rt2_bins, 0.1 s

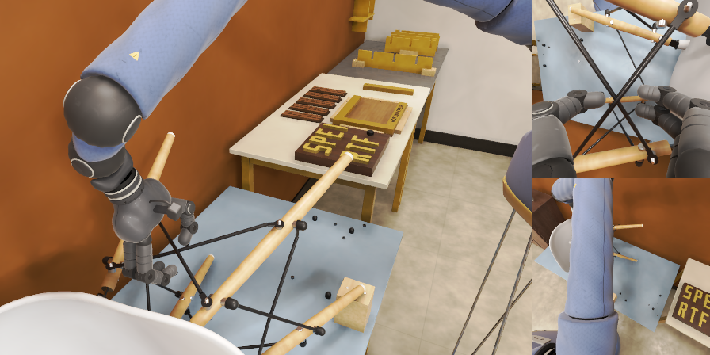R 816 -69 366, -30 -18 -94, 47 82 -31, 43, tips 0 -34 159, 15 32 160, -15 32 160. Base. Camera 686 528 889, -5 -86 -51, -100 6 0

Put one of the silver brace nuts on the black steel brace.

0 128 128 129 128 128 128 184 128 128 128 128 128 128 128 128 128 128 128 128
